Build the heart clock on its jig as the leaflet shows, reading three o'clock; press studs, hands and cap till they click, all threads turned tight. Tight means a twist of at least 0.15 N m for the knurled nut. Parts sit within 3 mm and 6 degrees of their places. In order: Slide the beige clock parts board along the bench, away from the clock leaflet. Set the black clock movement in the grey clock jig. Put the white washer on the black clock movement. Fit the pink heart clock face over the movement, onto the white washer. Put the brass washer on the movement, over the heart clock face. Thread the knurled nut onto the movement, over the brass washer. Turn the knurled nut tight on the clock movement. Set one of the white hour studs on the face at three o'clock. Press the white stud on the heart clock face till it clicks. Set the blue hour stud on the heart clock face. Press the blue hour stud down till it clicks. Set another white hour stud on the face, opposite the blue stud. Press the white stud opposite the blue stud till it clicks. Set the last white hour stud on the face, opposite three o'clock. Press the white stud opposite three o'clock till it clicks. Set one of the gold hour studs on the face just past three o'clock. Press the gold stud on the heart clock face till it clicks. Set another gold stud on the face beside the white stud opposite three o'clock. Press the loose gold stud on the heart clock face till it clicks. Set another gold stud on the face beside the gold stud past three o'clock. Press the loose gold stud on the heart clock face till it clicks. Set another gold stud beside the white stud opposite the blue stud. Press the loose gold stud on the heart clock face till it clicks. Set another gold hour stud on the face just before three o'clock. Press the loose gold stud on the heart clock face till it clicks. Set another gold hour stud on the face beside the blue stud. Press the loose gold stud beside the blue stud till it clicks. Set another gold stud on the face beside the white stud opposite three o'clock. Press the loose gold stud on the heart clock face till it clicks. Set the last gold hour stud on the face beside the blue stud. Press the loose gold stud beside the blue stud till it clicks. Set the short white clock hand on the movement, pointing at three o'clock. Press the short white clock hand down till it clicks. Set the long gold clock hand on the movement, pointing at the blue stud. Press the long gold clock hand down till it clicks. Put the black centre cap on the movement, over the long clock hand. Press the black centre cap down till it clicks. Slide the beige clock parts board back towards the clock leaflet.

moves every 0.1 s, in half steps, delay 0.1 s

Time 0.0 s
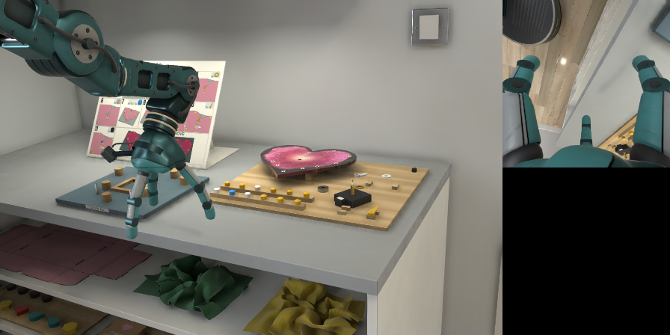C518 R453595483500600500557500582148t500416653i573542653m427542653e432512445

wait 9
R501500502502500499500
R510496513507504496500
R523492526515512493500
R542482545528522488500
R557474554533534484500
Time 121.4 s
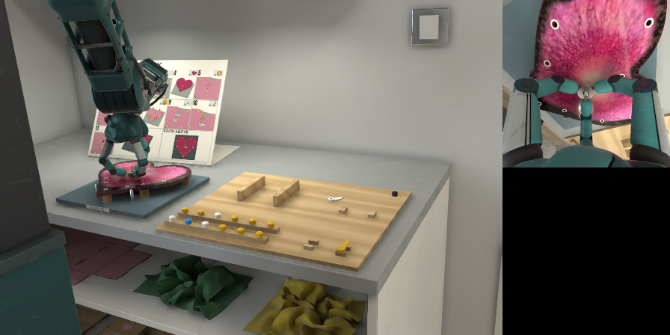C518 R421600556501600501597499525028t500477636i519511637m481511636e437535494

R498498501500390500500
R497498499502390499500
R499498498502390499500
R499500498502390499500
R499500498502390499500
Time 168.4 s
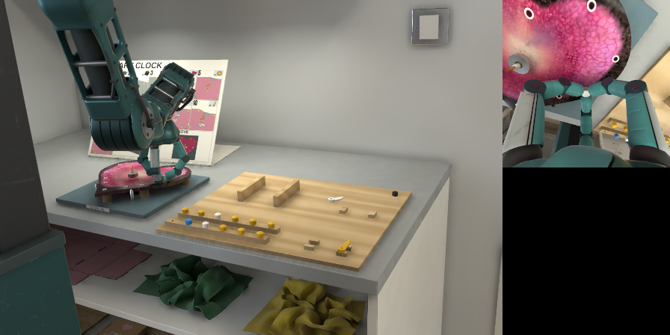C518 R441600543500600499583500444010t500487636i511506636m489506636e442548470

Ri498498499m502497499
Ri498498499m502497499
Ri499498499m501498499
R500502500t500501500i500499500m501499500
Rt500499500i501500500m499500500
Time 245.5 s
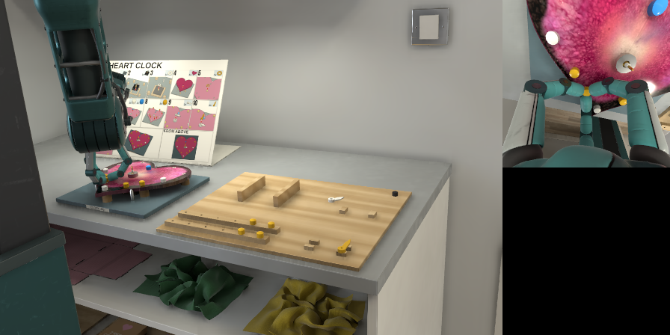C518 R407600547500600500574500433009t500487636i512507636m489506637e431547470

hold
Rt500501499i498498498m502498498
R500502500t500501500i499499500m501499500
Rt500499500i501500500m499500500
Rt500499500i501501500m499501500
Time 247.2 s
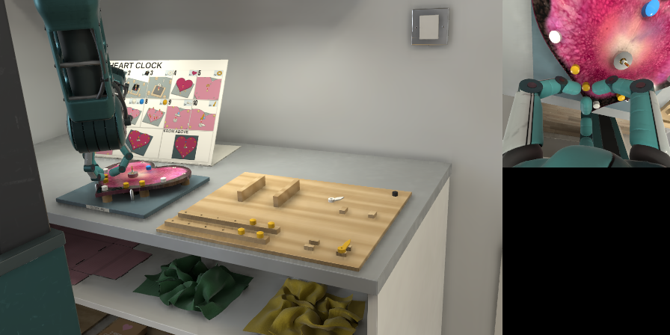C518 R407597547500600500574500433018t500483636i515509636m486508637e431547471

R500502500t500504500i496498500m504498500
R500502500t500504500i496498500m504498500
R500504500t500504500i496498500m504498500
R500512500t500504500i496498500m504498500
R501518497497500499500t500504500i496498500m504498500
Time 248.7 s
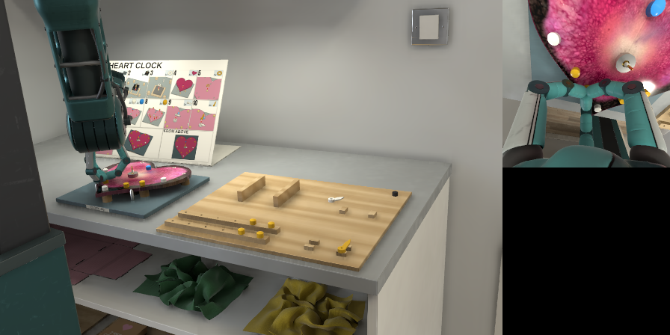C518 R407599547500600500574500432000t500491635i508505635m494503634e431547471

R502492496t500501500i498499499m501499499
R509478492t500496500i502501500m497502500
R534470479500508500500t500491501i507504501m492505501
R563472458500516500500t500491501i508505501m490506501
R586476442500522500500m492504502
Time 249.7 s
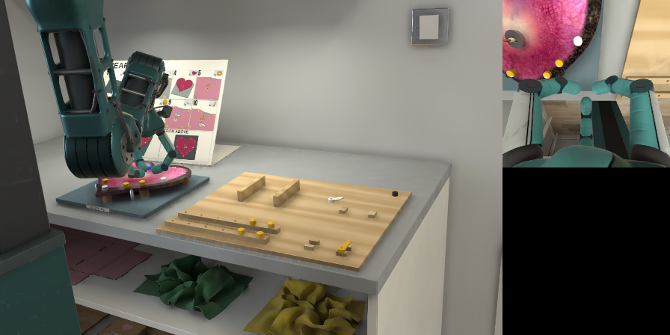C518 R436590527500600500551500414021t500481636i516509636m484509637e437552450

R604500433499546498500
R606502432499548498500
R604508433499550498500
R604512433499552498500
R603518431499554498500
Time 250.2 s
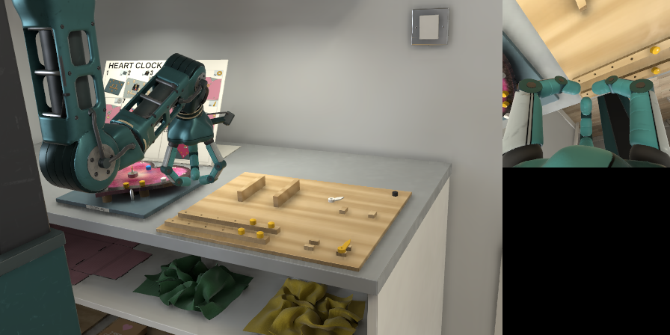C518 R467591507499600500505501400021t500481636i516509636m484509637e434552437

R602526434499554498500
R594540439497548499500
R580550448499540498500
R551550468498526497500
R522542486
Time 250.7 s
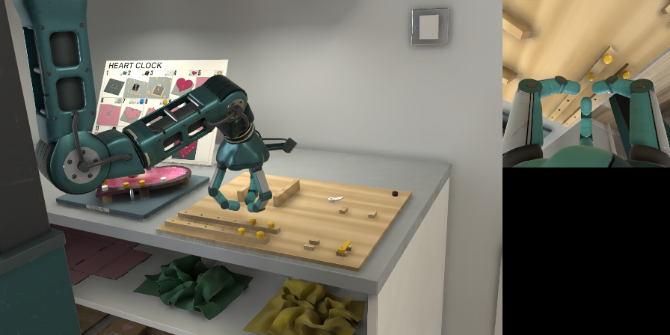C518 R491600491499600501462500407021t500481636i516509636m484509637e431552438

R508528497499502498500
R503518501
R500510500
R500506500
hold
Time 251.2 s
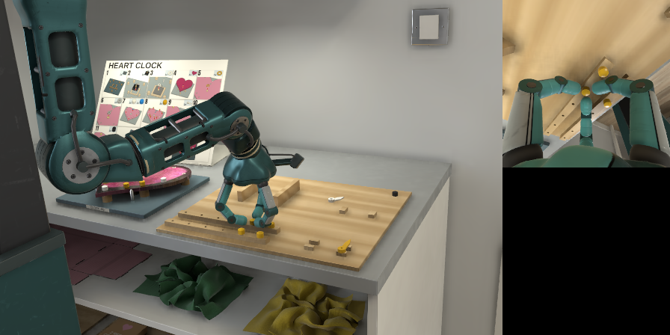C518 R493606490500600500460500408021t500481636i516509636m484509637e431552438

hold
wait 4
Rt500505500i496498500m504497500
hold
Rt500505500i496498500m505497500
Rt500504500i496498500m505497500
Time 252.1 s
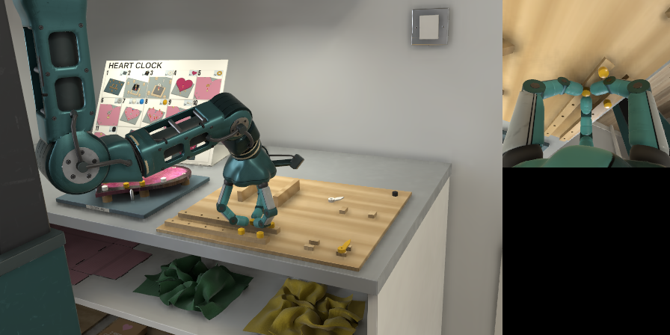C518 R493606490500600500460500408015t500485636i514508636m486508637e430552438

Rt500504500i496498500m505497500
Rt500499500i499500500m501499499
Rt500501498i497498497m504498496
R501502502
hold
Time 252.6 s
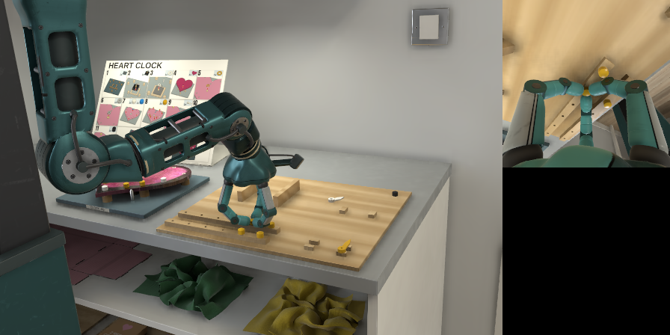C518 R493606490500600500460500408010t500487636i512507636m489506637e430552438

Rm503498498
hold
hold
R500490500
R498478501
R491464512500496500500
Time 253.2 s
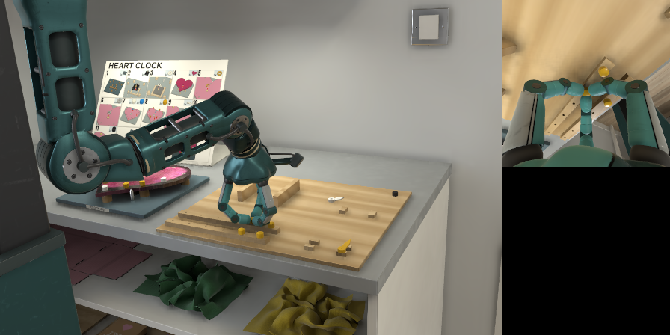C518 R493605490500600500460500408009t500487636i512507636m489506636e431552438

R482454528500490500500
R464452560500480500500
R445460589500472500500
R434472602500468500500
R433482608501468502500
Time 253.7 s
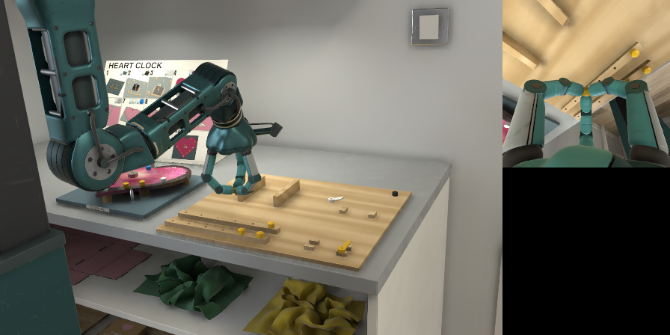C518 R483594505501600500476500403009t500487636i512507636m489506636e435552440

R432492611501468502500
R431498609501472502500
R431502609501474502500
R431504609501476502500
R435508607501480502500
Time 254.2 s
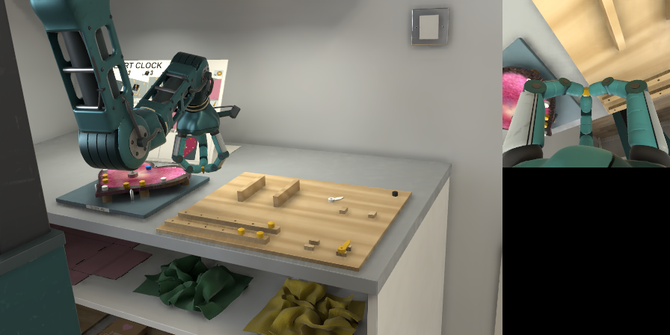C518 R464592535500600499504499400009t500487636i512507636m489506636e442551456

R440512596503482501500
R454516574503488501500
R472518546501494502500
R489516521
R499512506503498501500
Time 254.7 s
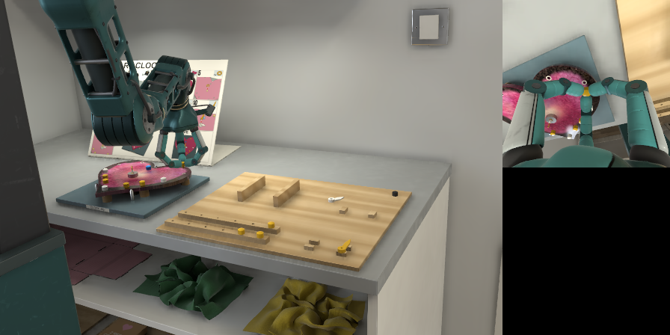C518 R452595554500600499515499401009t500487636i512507636m489506636e442546473

R502508499
R502506499
hold
Ri498497498m502498499
hold
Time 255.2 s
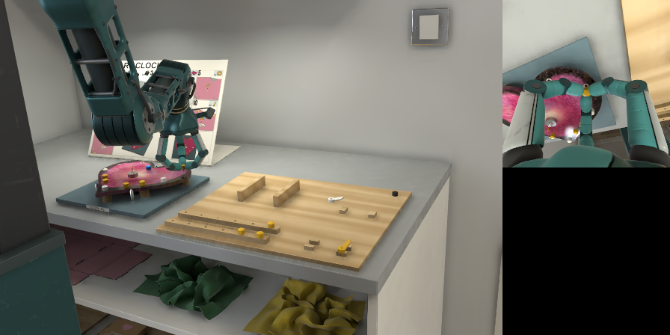C518 R452597555500600500516500401009t500487636i512507636m489506636e442546473

hold
hold
hold
Rt500502499i498497498m502498498
Ri498497498m502498498
Ri498497498m502498498
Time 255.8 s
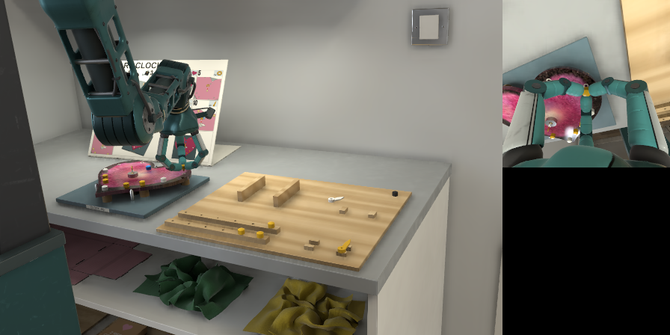C518 R452597555500600500516500401010t500487636i512507636m489506637e442546473

Ri498497498m502498498
Ri498497498m502498498
R499502498i498497498m502498499
R497506499i498498498m502498499
R497510499t500501499i499498499m501498499
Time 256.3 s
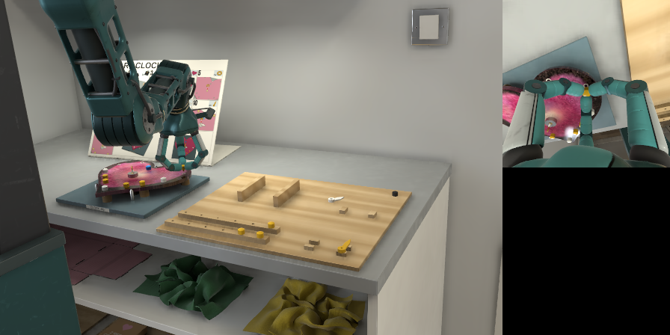C518 R452598555500600500516500401010t500487636i512507636m489506636e442546473

R500514500i499498499m501498499
Ri499498499m502498499
Ri499498499m501498499
Ri499498499m501498499
Ri498498499m501498499
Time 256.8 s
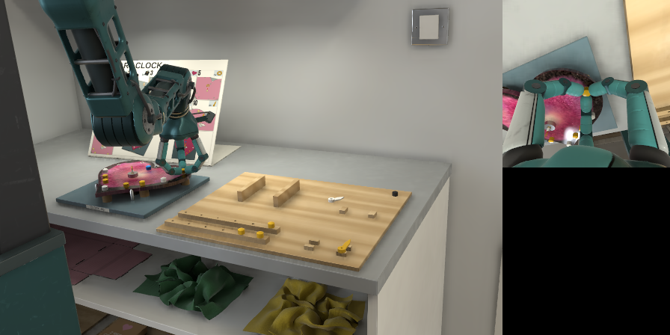C518 R452600555500600500516500401010t500487636i512507636m489506637e442546473

Ri499498499m501498499
R500502500t500501500i500499500m500499500
R500504500t500499500i501500500m499500500
Rt500498500i501501500m499501500
R500498500t500498500i502501500m498501500
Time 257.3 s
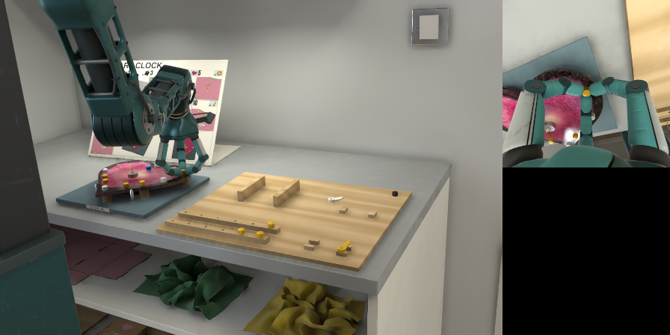C518 R452600555500600500516500401011t500486636i512507636m488507637e442546473

R500496500t500497500i502501500m497501500
R500496500t500496500i503502500m495503500
R500488500m496502500
R500480500i502501500
R500484500
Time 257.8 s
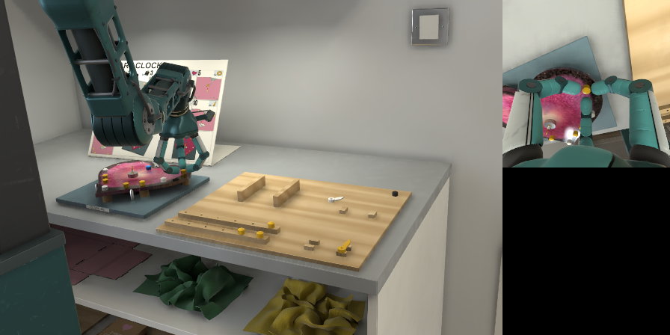C518 R452598555500600500516500401021t500481636i516509636m484509637e442546473

hold
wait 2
R500502500t500505500i496498500m505497499
hold
R500502500t500505501i496498500m505497500
Rt500504501i496498500m504498500
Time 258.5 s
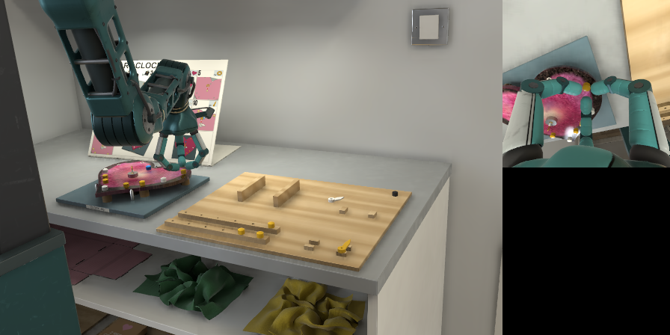C518 R452597555500600500516500401015t500485636i514508636m486508636e442546473

R500502500t500504500i496498500m504498500
R500504500t500504500i496498500m504497500
R501512497t500505500i496497500m504498500
R500518496497500499500t500505500i496497500m504497500
R500526493496500500500t500499500i496498500m501500500
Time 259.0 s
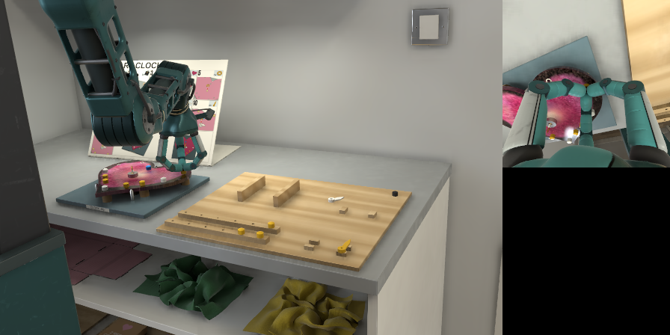C518 R452598555500600500516500401003t500491636i508505636m492505637e442546473

R499538491494500501500t500503498i496498497m505497497
R500540488
R500534488
R499520491496500500500
R500508493497500499500
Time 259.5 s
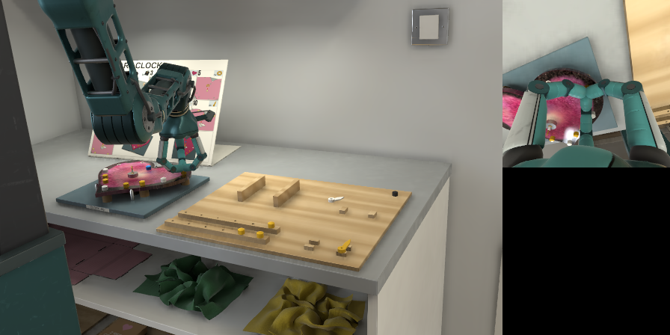C518 R452599555500600500516500401000t500491634i507504634m493504634e442546474

R500506496
hold
Rm503498498
hold
R501506494t500502499
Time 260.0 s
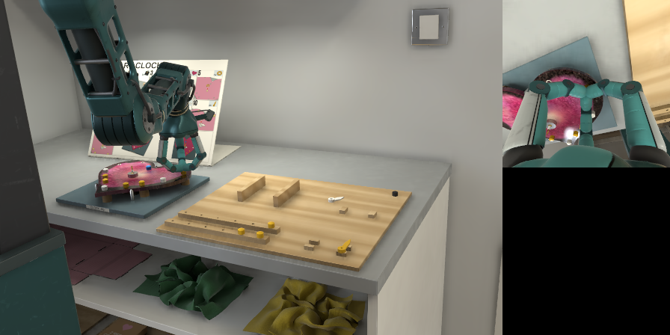C518 R452599555500600500516500401000t500492635i507504635m493504635e442546473

R500494493t500499500i500500499m500500499
R505480485t500494501i505503501m495503501
R521472458501498502500t500490501i509505501m491505501
R537474423501496502500
R549480397500492500500i506503501
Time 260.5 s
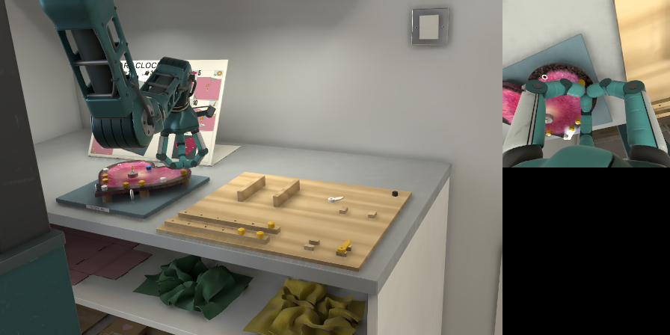C518 R454595551500600499517499401009t500486636i511506635m489506636e443548470

R554486386499490498500
R557492384499490498500m499501500
R557496384498490501500
R556500382498486501500
R556502382499484498500
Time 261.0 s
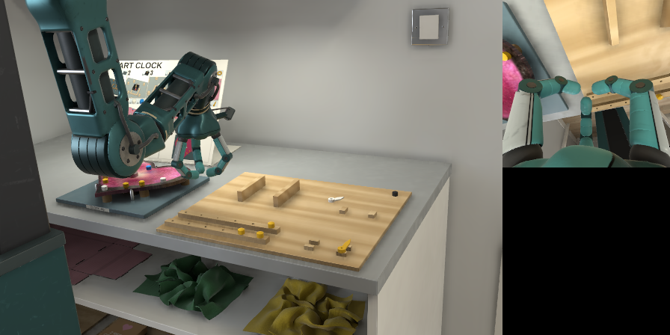C518 R468592520500600500525500403021t500481636i516509636m484509636e440552449

R556508382499484498500
R557516384497484499500
R554532391497482499500
R547544405498482501500
R531550436498488501500
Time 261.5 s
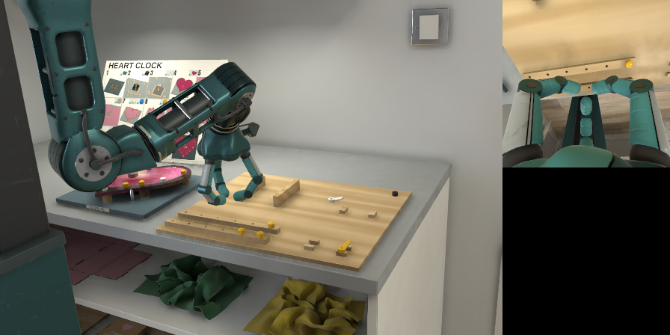C518 R483595489500600501540501408021t500481636i516509636m484509636e434552441

R516548469497494499500
R505534490
R502520499
R500512500
R500506500
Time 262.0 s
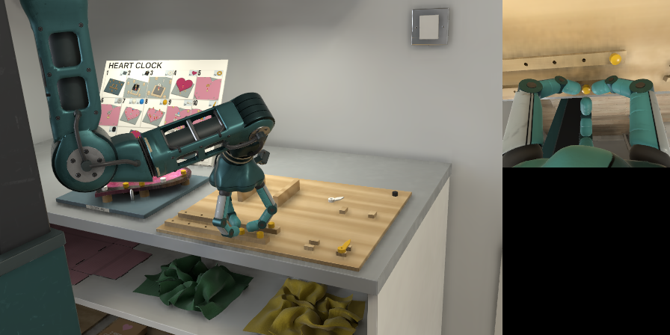C518 R487605480500600500545500411021t500481636i516509636m484509636e434552441

hold
hold
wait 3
R503502501t500505500i496498500m504498500
hold
Rt500505500i496498500m504498500
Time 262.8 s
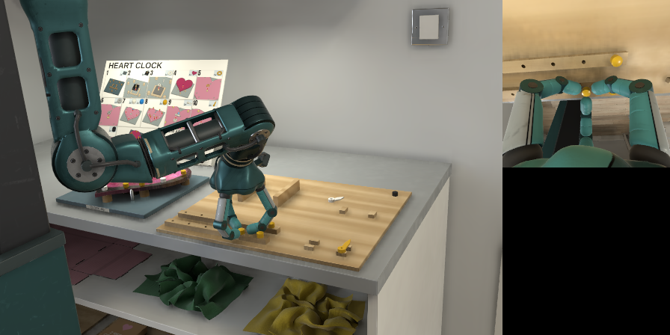C518 R488606480500600500545500411017t500484636i515508636m485508636e434552441

Rt500504500i496498500m504497500
Rt500504500i496498500m504498500
Rt500499500i499500500m501500500
Rt500501498i497498497m503498497
Rt500502497m504498496
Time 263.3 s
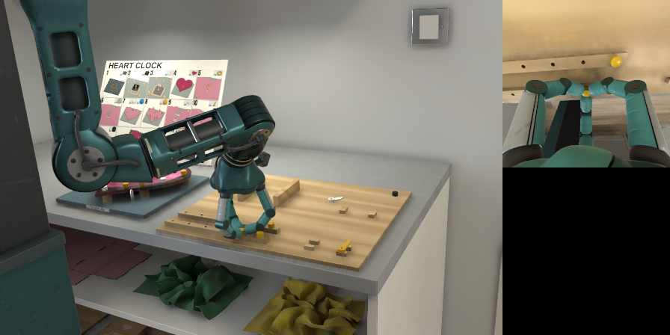C518 R488606480500600500545500411011t500487637i512507637m488507637e434552441

R500500500
R500490500t500502499m503498498
R499480503
R496464509
R489452524500498500500
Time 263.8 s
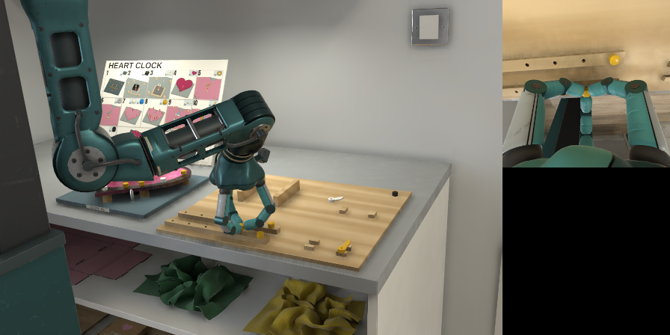C518 R487603480500600500545500411009t500487636i511506636m489507636e434552441

R474448554500496500500
R459452582500494500500
R450464602500494500500
R446476609501494502500
R445486612501494502500
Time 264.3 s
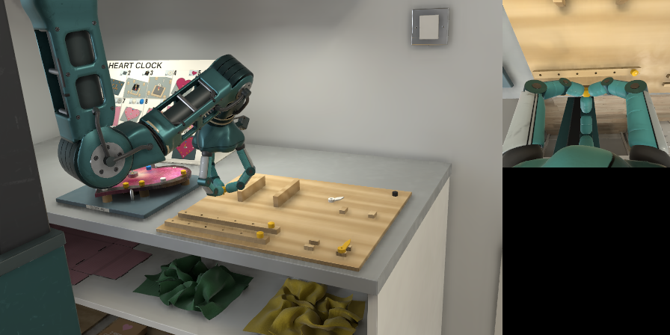C518 R479592497501600499549499413009t500487636i511506636m489507636e438552443

R445494612501494502500
R445498612503494501500
R447502611503496501500
R445506612501496502500
R445506612
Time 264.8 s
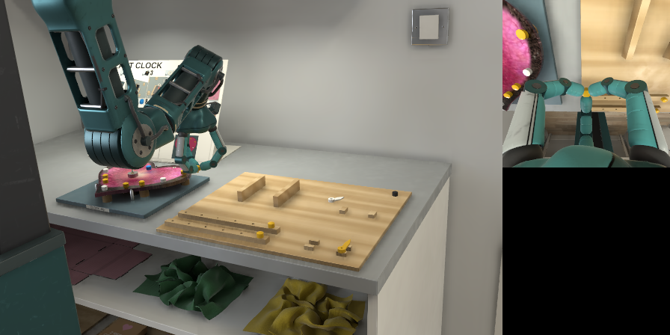C518 R462590530500600499554499416009t500487636i511506636m489507636e444551457

R447508611503496501500
R448512613
R451514606502498499500
R455516594502498499500
R467518568
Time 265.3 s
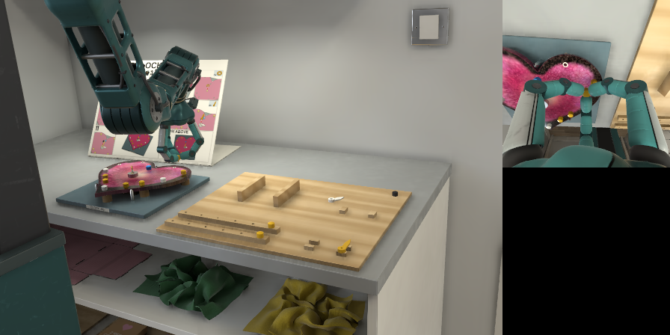C518 R448593560500600499556499417009t500487636i511506636m489507636e445543480

R483518541
R494518518
R500514504
R502508499
R502504499
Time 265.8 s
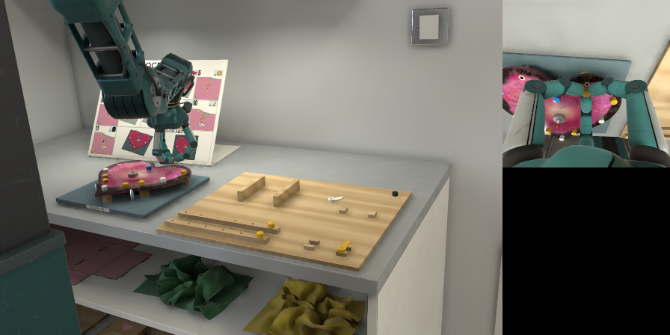C518 R444597568500600500556500417009t500487636i511506636m489507636e444538488

hold
R500502500
hold
hold
hold
hold
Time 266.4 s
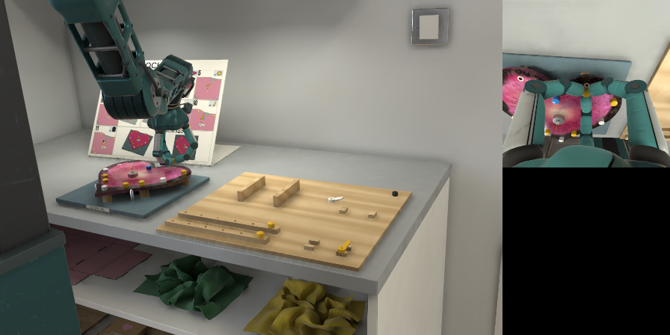C518 R444598568500600500556500417009t500487636i511506636m489507636e444538488

hold
R503502501
R504504502
R503510501
R500512500
R500510500i498498499m502497498
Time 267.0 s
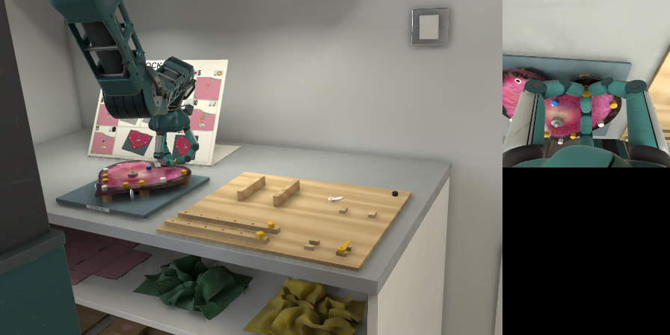C518 R444599568500600500556500417009t500487636i511506636m489507636e444538489

hold
hold
hold
R500500500t500501499i499499499m501499499
R500502500t500499500i499500500m501500500
Ri501500500m499500500
